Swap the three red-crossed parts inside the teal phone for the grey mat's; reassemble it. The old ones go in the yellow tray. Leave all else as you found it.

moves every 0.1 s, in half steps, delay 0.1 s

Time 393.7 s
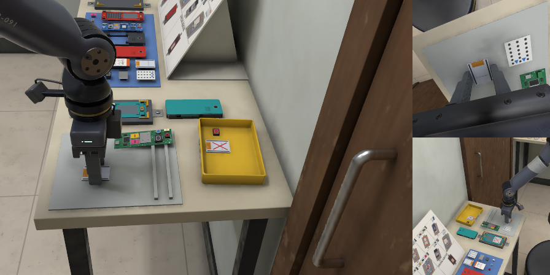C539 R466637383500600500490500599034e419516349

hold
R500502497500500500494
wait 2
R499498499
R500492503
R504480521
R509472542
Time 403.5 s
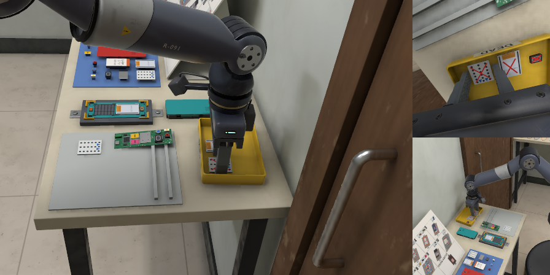C539 R519637393500600500494500600042e450541358

R492472500
R476474502
R453482505500498500504
R429490509500496500500
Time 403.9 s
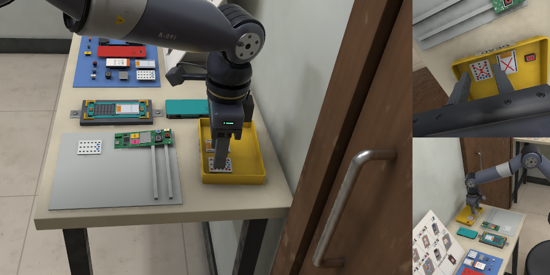C539 R516632393500600500494500600042e448538357

R411496510500496500500
R404498512
R401498512501496501500
R401498512
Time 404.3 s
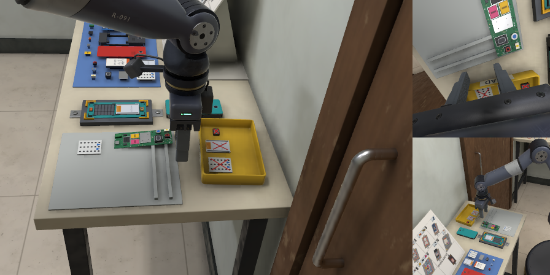C539 R496631395500600500492500600046e433526356

R400500513500496500500
R400500513500496500500
R404502512499496501500
R411508510
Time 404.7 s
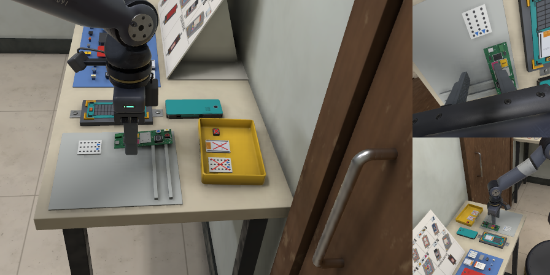C539 R474631397500600500488500599046e421519355

R427514509501498501500
R452512506501498501500
R475506503
R492502500
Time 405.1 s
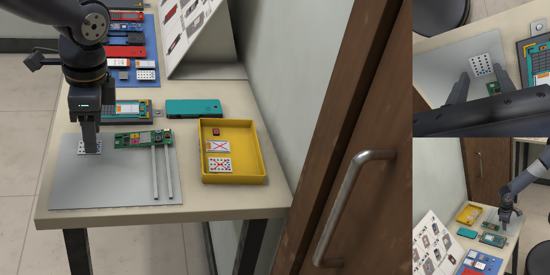C539 R461633399500600500487500599046e416517355

hold
hold
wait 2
R501500499
hold
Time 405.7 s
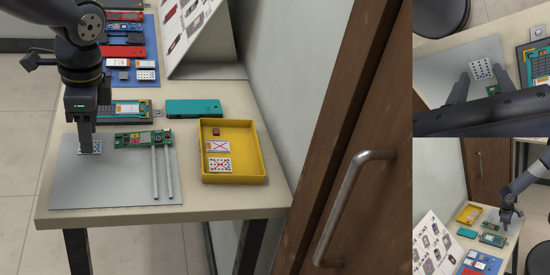C539 R459634399499600500487500599046e416517355

hold
R500500500
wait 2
R499508499
R500516500
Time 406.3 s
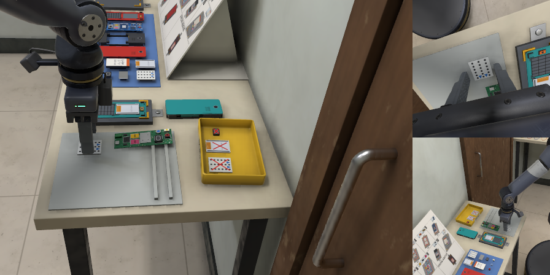C539 R460634399500600500487500599046e416517355

R500516500
R500512500
hold
R501504499500498500500
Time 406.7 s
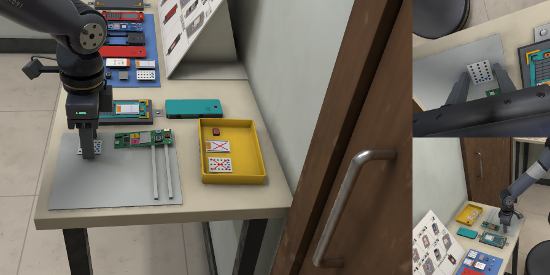C539 R460637399499600500487500599046e418518357

R501502499500498500487
hold
hold
hold
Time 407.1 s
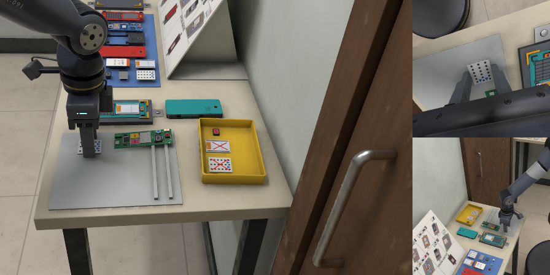C539 R460637399500600500486500599037e418518357

hold
R499502499500500500494
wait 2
R500496500
R500490506
R502478527
R505470552
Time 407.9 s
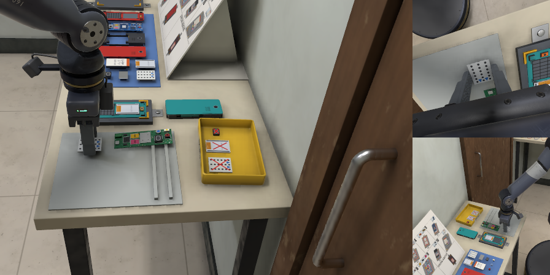C539 R460636401499600500486500599037e418518357

R508476578
R509488593
R510498586
R507504569
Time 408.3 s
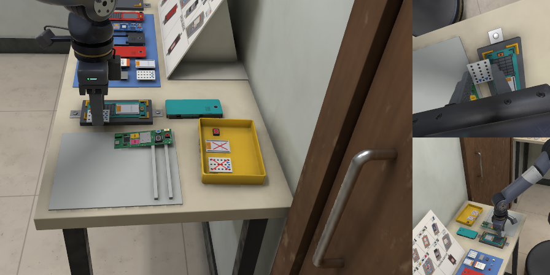C539 R461632418499600500486500599037e418521364

R503508540
R502510516
R500506503
hold
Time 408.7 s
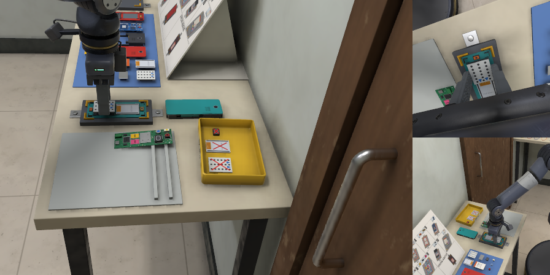C539 R462634426499600500486500599037e420526371

hold
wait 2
R500502497500502500500
R500504497
R500506497
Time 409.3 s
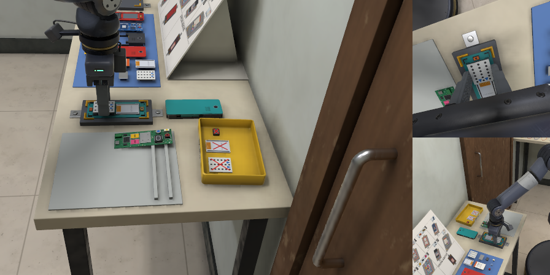C539 R461634426499600500487500599037e420526371

hold
R500502497
R499502499500500500510
R499500499500500500505
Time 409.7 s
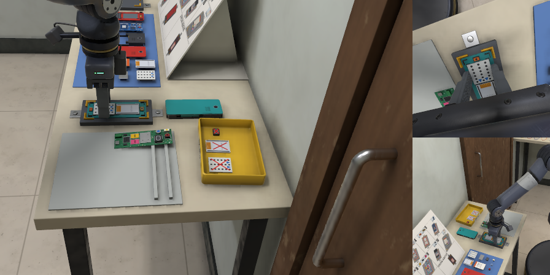C539 R462635426499600500487500599037e421526371

hold
hold
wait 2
R500496500
R501490499
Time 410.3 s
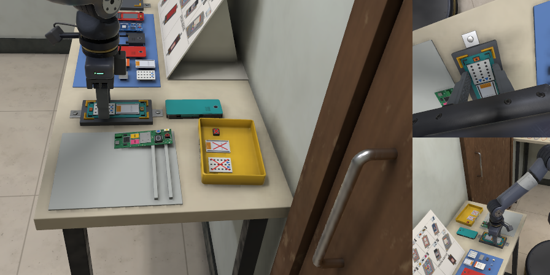C539 R461635426500600500487500599042e421526371

R507482490
R515476482500500497500
R534480466500500494500
R552488450501500493508
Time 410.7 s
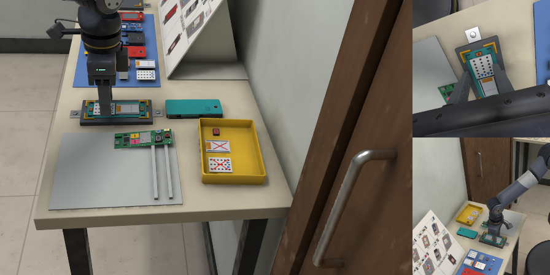C539 R464632424501600500487500599042e421525368

R566494436501500493500
R566498436501500493500
R555502445501500493500
R542506457501500493500
